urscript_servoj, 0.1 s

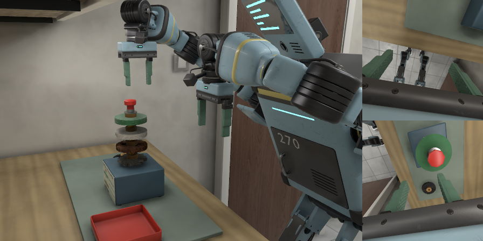R joints 153 31 -104 64 -63 109 -56, 554 -263 372, 0 0 -100, 100 0 0, 56. L joints 136 10 -80 90 110 -102 84, 432 -11 275, 0 0 -100, 0 -100 0, 110. Torso joints 416. Base. Camera 876 700 507, -43 -87 -25, -90 44 1
servoj([2.6742, 0.5476, -1.8130, 1.1239, -1.1044, 1.9102, -0.9767]) # right
rq_move(124) # right
servoj([2.3661, 0.1774, -1.4047, 1.5730, 1.9218, -1.7877, 1.4629]) # left
rq_move(0) # left
set_torso([0.416])
set_base([0.000, 0.000, 0.0000])

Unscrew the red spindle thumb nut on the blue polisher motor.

servoj([2.6375, 0.4985, -1.8191, 1.0529, -1.1274, 1.8847, -1.0084]) # right
servoj([2.3681, 0.1767, -1.4031, 1.5736, 1.9231, -1.7882, 1.4649]) # left
